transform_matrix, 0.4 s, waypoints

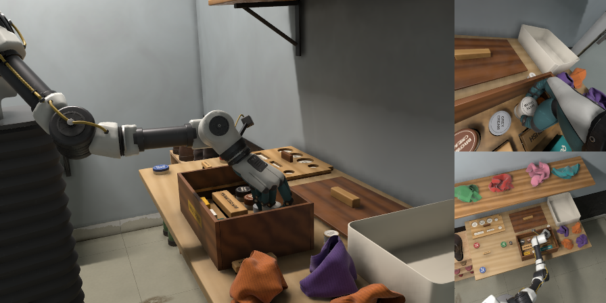R 494 -637 70, 18 10 -98, 43 -90 -2, 37, tips 15 20 124, 24 71 125, 6 72 125, -10 42 56, -22 41 51. Base. Camera -71 -1401 476, 49 83 -27, 85 -52 -6
matrix: 0.885 0.429 0.183 0.494 0.416 -0.903 0.105 -0.637 0.210 -0.016 -0.978 0.070; gripper: 0.037; thumb: 0.015 0.020 0.124; index: 0.024 0.071 0.125; middle: 0.006 0.072 0.125; ring: -0.010 0.042 0.056; little: -0.022 0.041 0.051
base: 0.000 0.000 0.000

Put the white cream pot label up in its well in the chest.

matrix: 0.885 0.429 0.178 0.494 0.419 -0.903 0.094 -0.637 0.202 -0.009 -0.979 0.065; gripper: 0.022; thumb: 0.016 0.034 0.122; index: 0.023 0.063 0.124; middle: 0.006 0.066 0.123; little: -0.022 0.041 0.052
